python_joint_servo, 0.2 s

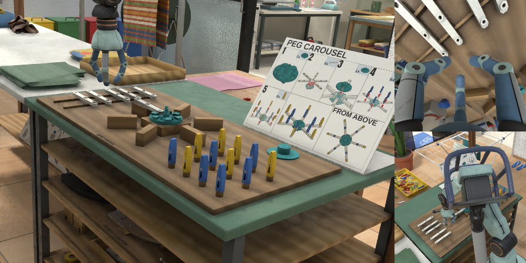R joints -3 21 113 -2 37 72, 443 20 948, 4 -1 -100, 38 -92 2, 36, tips 0 -26 147, 23 13 147, -22 13 147. Torso joints 285. Base. Camera -285 -1265 1302, 61 72 -32, 78 -63 8
arm.servo_j([-0.050, 0.364, 1.972, -0.031, 0.640, 1.249])
arm.gripper.move(0.036)
arm.move_thumb(0.000, -0.026, 0.147)
arm.move_index(0.023, 0.013, 0.147)
arm.move_middle(-0.022, 0.013, 0.147)
torso.move(0.285)
base.move(0.000, 0.000, 0.000)

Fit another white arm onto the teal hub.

arm.servo_j([-0.098, 0.355, 1.993, -0.032, 0.631, 0.940])
arm.move_thumb(0.000, -0.027, 0.147)
